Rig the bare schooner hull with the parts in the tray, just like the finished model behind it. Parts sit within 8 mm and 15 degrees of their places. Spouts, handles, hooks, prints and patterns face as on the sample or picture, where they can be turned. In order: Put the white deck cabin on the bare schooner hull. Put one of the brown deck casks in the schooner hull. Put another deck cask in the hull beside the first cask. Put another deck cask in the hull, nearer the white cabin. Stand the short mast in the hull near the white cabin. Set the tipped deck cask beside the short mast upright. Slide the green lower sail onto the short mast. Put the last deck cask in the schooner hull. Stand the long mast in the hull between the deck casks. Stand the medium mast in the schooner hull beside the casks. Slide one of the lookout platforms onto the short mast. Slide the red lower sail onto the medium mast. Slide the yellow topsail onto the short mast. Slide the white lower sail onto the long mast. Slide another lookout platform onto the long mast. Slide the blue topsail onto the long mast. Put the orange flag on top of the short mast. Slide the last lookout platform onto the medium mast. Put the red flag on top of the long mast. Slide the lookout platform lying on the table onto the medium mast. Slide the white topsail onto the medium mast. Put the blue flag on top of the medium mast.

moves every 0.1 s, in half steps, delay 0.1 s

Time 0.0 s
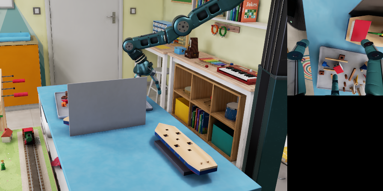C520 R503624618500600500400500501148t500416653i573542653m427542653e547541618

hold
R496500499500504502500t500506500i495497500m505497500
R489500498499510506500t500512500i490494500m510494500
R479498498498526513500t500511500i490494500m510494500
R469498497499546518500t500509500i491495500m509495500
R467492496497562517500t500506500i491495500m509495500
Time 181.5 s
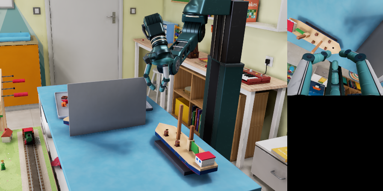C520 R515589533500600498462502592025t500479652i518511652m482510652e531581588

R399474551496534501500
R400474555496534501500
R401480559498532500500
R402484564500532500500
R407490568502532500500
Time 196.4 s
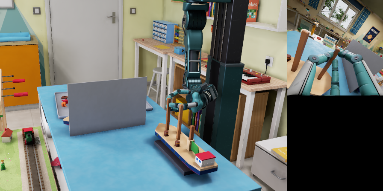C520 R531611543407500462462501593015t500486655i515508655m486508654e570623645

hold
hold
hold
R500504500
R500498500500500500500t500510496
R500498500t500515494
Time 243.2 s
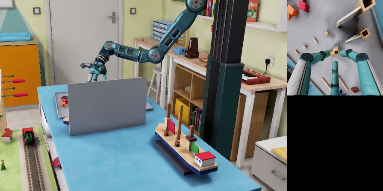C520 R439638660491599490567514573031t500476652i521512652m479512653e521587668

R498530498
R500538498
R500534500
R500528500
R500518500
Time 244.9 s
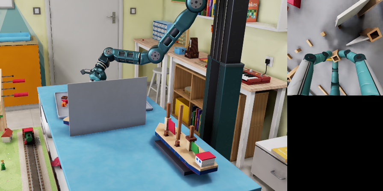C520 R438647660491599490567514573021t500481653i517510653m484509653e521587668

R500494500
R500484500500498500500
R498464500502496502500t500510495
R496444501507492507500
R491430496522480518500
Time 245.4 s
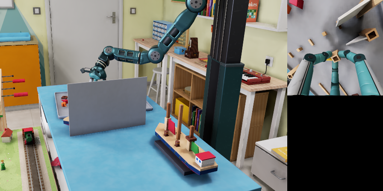C520 R438643660490599491566513574019t500482652i516509652m485509652e521587668

R488428488534466530500
R480430477542456539500
R472432470544452543500
R472432460544448543500
R477432453544446539500
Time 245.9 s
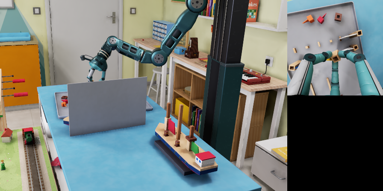C520 R432623656459590514534501594019t500482652i516509652m485509652e526590661

R483432442543444537500
R490432433543444537500
R498434421543442535500
R503436414543442533500
R509438405542440531500
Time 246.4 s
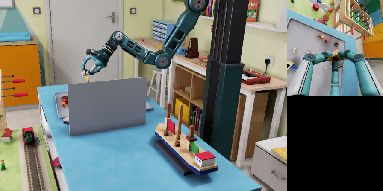C520 R428607641428567516494471596019t500482652i516509652m485509652e528592656

R514442400542440531500
R521444393542438531500
R528448387540438529500
R536450384538438530500
R542454383538438530500
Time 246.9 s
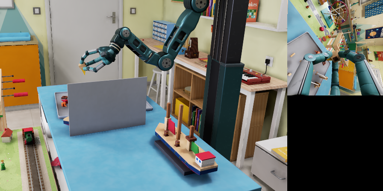C520 R432591614410542491462433564019t500482652i516509652m485509652e530592648

R548458384536438528500
R554462383536440528500
R559466386532440529500
R565470387530440529500
R572472390530440531500
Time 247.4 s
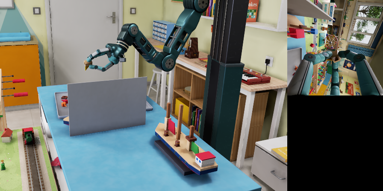C520 R445580583416528453461409516019t500482652i516509652m485509652e531590638

R576474391528442532500
R580478394526442532500
R583480396526442532500
R588482401524442534500
R592484404525442536500
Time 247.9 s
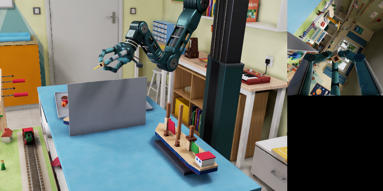C520 R466574554442523422490403478019t500482652i516509652m485509652e533587628

R595488408523440538500
R599490409524440540500
R602494412522438543500
R605498416522438545500
R604504422523438547500
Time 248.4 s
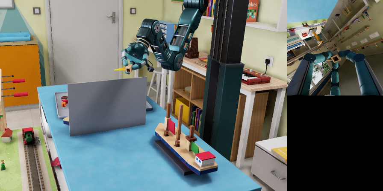C520 R492571529480529406538414466019t500482652i516509652m485509652e538584617

R603508429521440547500
R596512436521442549500
R593518443523442551500
R588522449524442553500
R584528456523444551500
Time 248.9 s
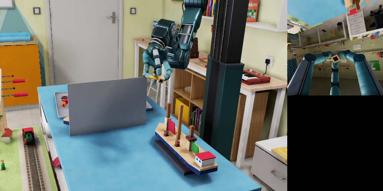C520 R518574511514547413583447485019t500482652i516509652m485509652e545579606

R576532462526446552500
R569534467528446552500
R562536473530446552500
R553538478532448551500
R546538484536450552500
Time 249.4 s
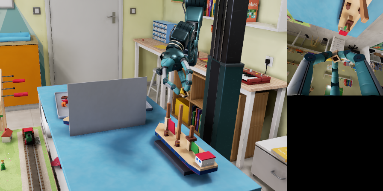C520 R538583502524575438597489524019t500482652i516509652m485509652e554572597

R539540491538450550500
R530538497541452547500
R522536500543454547500
R515530495536462540500
R510528490526472532500
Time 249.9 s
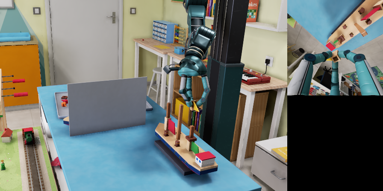C520 R547594501505597476576512564019t500482652i516509652m485509652e562562588

R504524491514484520500
R501520496506492511500
hold
hold
R498500500
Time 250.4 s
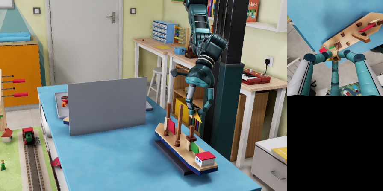C520 R548600499490599489563514576019t500482652i516509652m485509652e566556584

hold
R500502500
R498514500504500497500
R498528500505498495500
R496536499505500495500
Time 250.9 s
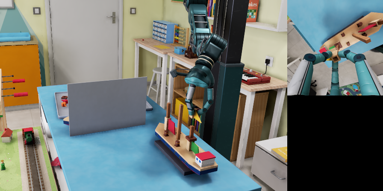C520 R547601499491599490563514576019t500482652i516509652m485509652e566555584

R498536498501500496500
R500528500
R500520502
R502512500
R500510500
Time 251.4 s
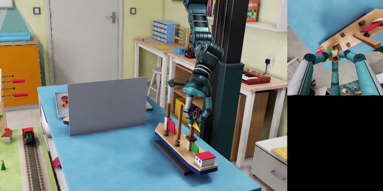C520 R547609499494599492563510577019t500482652i516509652m485509652e565554584

R500506500
hold
hold
hold
hold
R500532500
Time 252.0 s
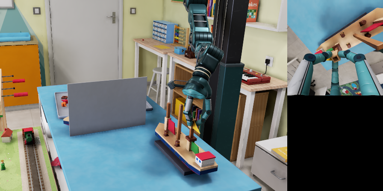C520 R547610499494599492563510577019t500482652i516509652m485509652e565554584

R500558500
R500554500
R500526498
R500508500500498500500
hold
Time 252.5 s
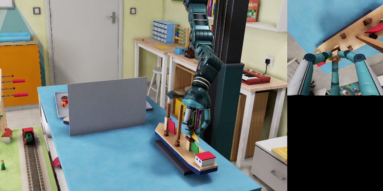C520 R547619499494599492563510577019t500482652i516509652m485509652e565552582

R500500500500500500500
hold
R500500500
hold
hold
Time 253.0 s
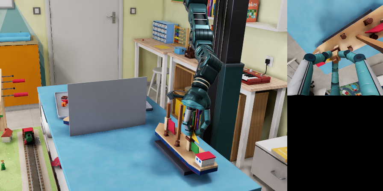C520 R547620499494599492563510577019t500482652i516509652m485509652e565551582

hold
Rt500507497i491494495m510493495
Rt500502499i497498498m503498498
Rt500499500i501500500m499500500
Rt500499500m499501500
Rt500498500i501501500m499501500
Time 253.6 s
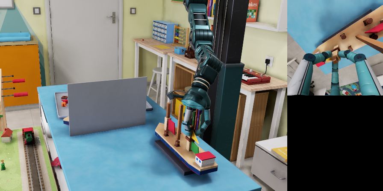C520 R547620499494599492563510577022t500481652i517510652m484509653e564552582

Rt500498500i502501500m498501500
Rt500496500i504502500m497502500
Rt500498500i503502500m496502500
Rt500498500
hold
hold
